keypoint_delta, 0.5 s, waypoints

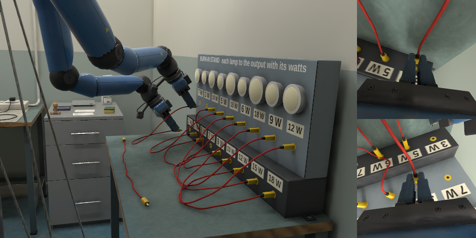R 54 200 1267, 52 80 30, -27 -18 95, 11. L -7 315 1339, 61 79 2, -26 18 95, 11. Base. Camera 361, 1 20 98, 100 -3 0

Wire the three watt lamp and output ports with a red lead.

R517500505498498510504502490 L518499505502498490496502511 B500500500
